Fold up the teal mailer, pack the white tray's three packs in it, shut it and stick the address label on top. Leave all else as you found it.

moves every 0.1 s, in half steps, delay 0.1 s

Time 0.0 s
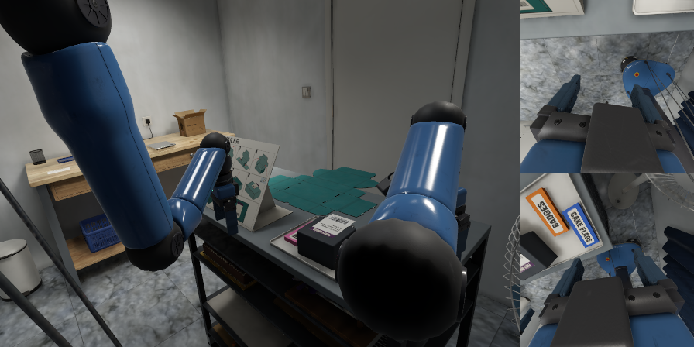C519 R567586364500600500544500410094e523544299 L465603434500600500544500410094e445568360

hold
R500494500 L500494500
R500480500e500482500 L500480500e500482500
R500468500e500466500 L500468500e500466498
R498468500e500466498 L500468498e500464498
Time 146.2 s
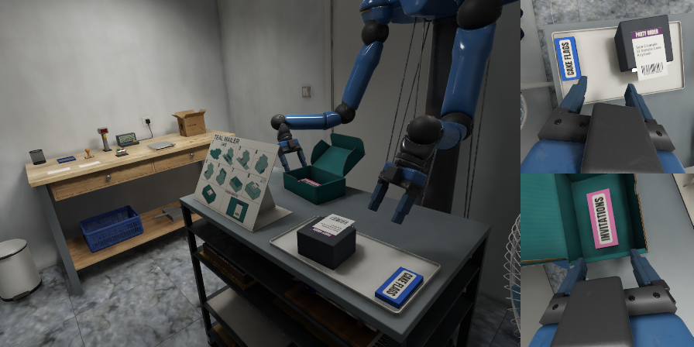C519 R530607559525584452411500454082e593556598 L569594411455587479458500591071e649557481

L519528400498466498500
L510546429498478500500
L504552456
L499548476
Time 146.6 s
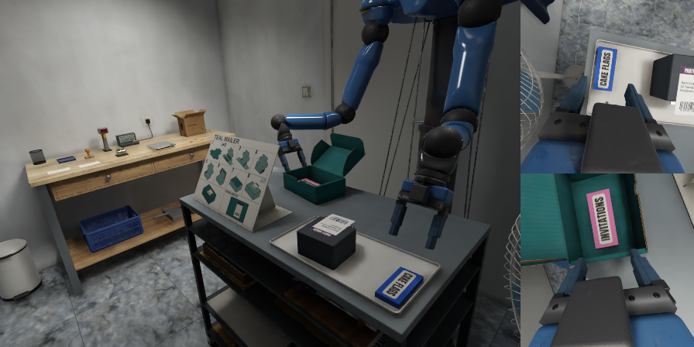C519 R530607559525584452411500453082e593556598 L574598390461587469438500578071e646552471

L497530490
hold
hold
hold
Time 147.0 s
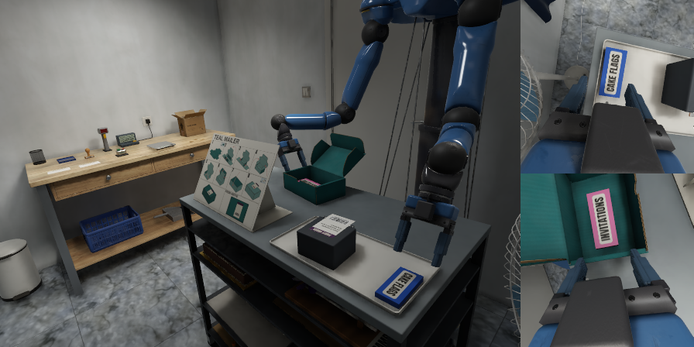C519 R530607559525584452411500453082e593556598 L575606385462587468436500577071e645551468

hold
hold
L486514498
L477526495500498498497
L465538493
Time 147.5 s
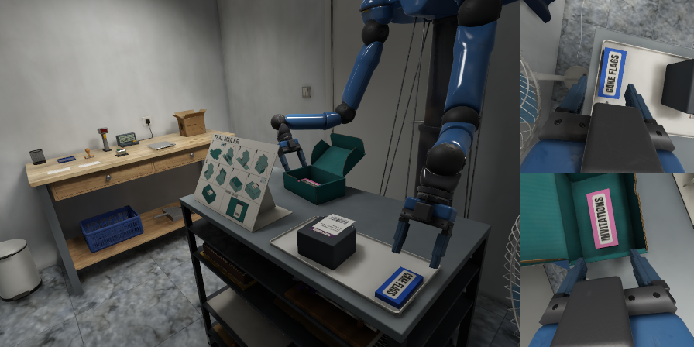C519 R530607559525584452411500454082e593556598 L574608385462587468436500577071e644550468

L459548492500500498500
L463546491500500498500
L471536490502500498497
L479528491
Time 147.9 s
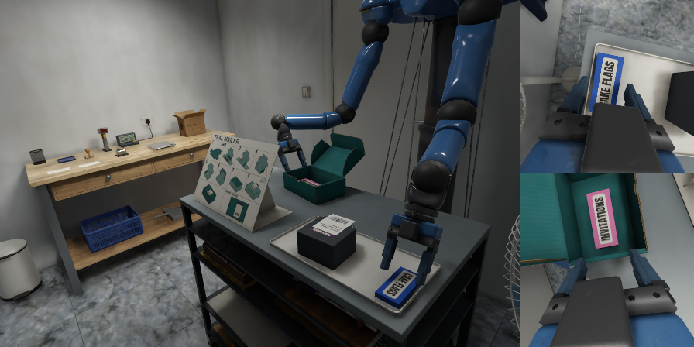C519 R530607559525584452411500453082e593556598 L567617383463587468435500576067e637544462

L485522494
L488514502
L489506508
L488504512
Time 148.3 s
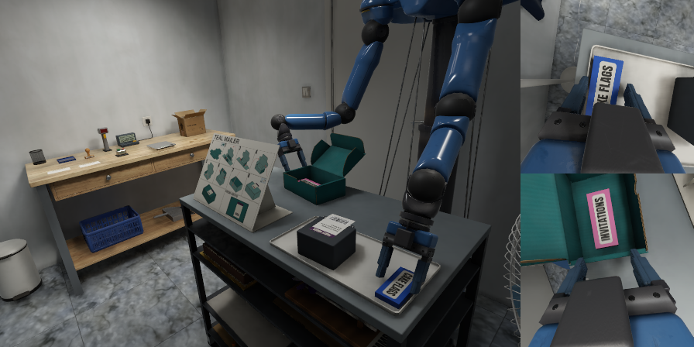C519 R530607559525584452411500454082e593556598 L564621383463588469435500576067e633539458

L486504510
L489506506
L492506503500500500497
hold
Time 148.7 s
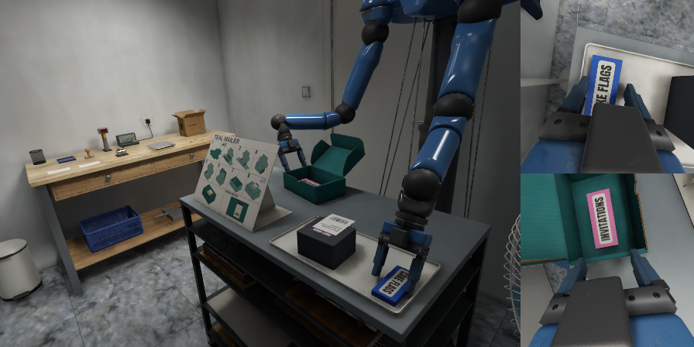C519 R530607559525584452411500453082e593556598 L563621385463588469435500576067e632539459

hold
hold
L496502499500500498497
hold
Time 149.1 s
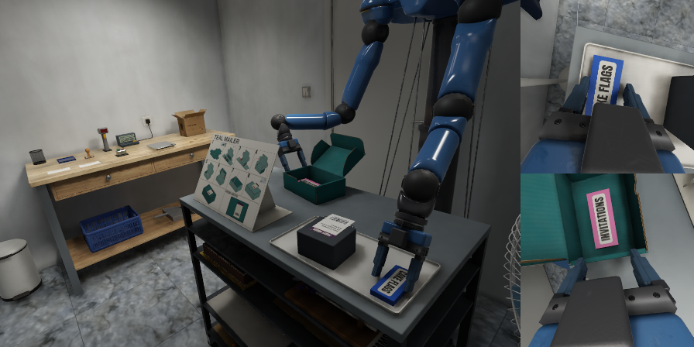C519 R530607559525584452411500453082e593556598 L562621385463588469435500576061e632539459

L496502501500500500497
hold
L496502499500500500497
hold
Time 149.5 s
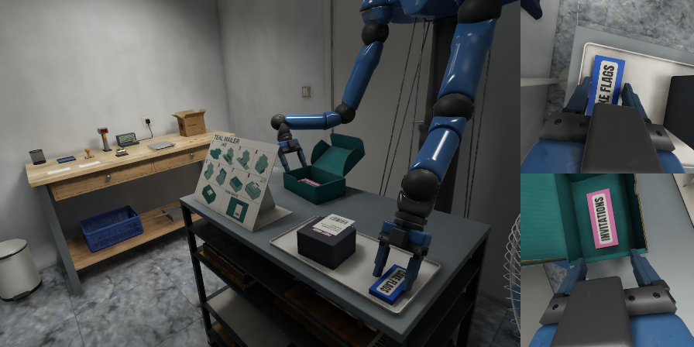C519 R530607559525584452411500454082e593556598 L562621385463588469435500576055e632539459

L496502499500500500497
hold
L496502499500500498497
hold
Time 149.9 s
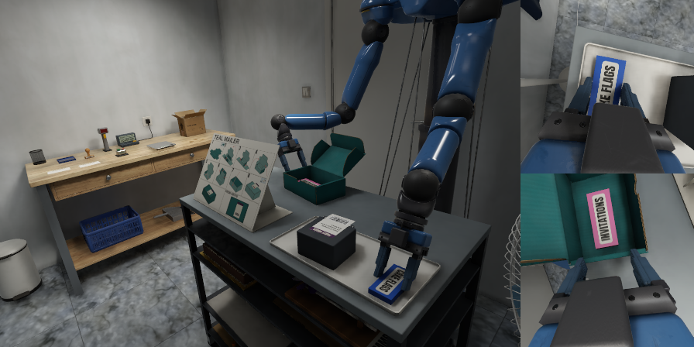C519 R530607559525584452411500454082e593556598 L562621385463588469435500576053e632539459

L496502499500500500497
hold
L496502499500500500497
hold
L498502502
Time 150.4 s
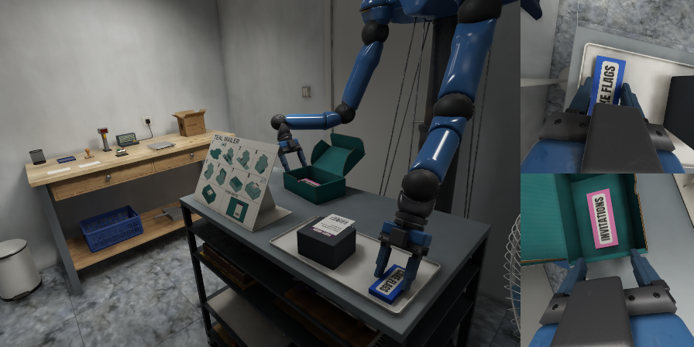C519 R530607559525584452411500454082e593556598 L562621385463588469435500576052e632539459

L501492504
L505478509
L502458514
L497442522
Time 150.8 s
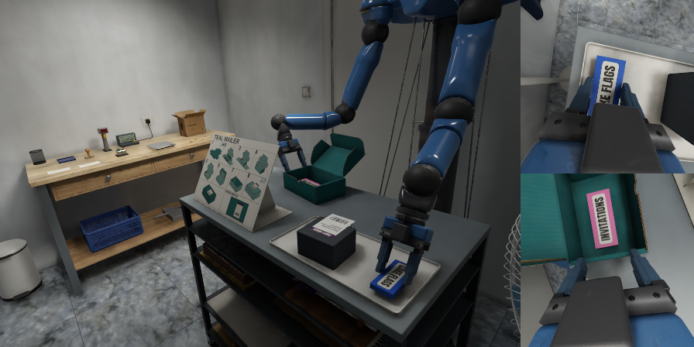C519 R530607559525584452411500453082e593556598 L564618386463588469435500576052e634542461

L488434539
L480432556
L477440577500504498500
L476450598500510498500
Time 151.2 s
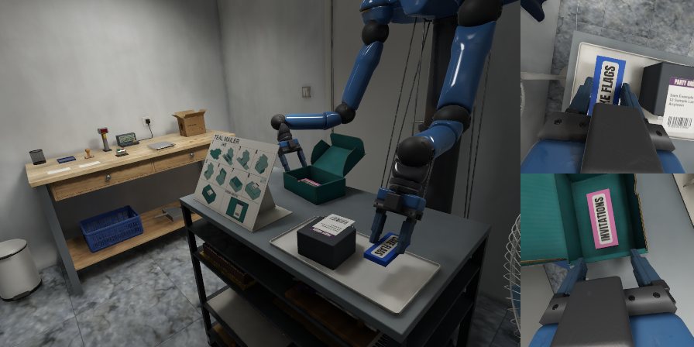C519 R530607559525584452411500453082e593556598 L562602396463587469436500576052e639549470

L473466615500524500500
L469480629500538500500
L467490633500546498500
L464494634502550498500
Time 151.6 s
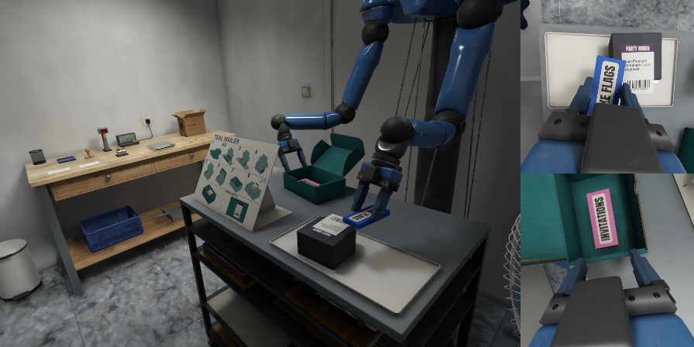C519 R530607559525584452411500454082e593556598 L557595422457587477453501588052e644556482

L464496634502552500500
L466498635500552500500
L469500633500552500500
L471502633502554500500
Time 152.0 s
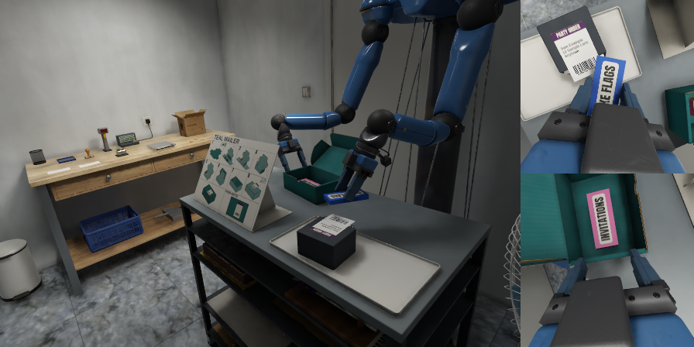C519 R530607559525584452411500454082e593556598 L551593452452588494490501599052e647559491

L475504634502556498500
L477506634502556498500
L481508635502556500500
L483512635502558500500
